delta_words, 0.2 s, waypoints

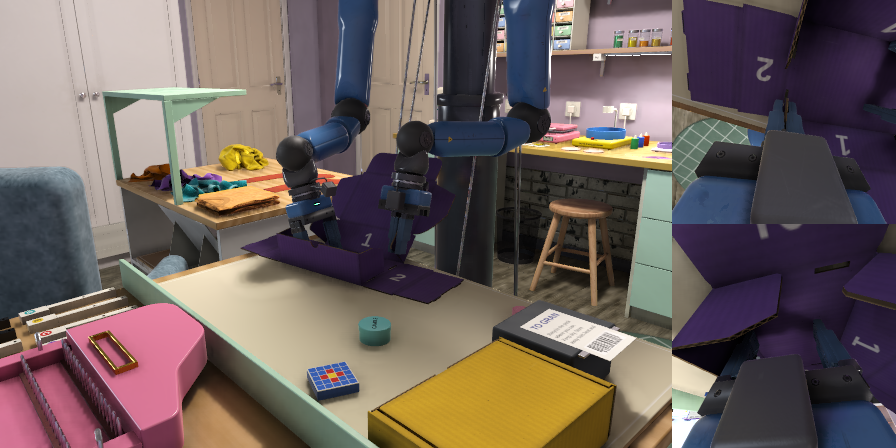R -42 395 1092, 24 95 -21, 65 0 76, 79. L 114 371 1049, -18 96 -21, -76 0 65, 6. Base. Camera 423, -1 29 96, 100 3 0

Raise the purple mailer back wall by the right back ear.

R down 6 away 1 tipaway 0 open 1 L left 6 down 4 near 6 tipaway 7 ccw 1 tipright 6 close 5 B500500500
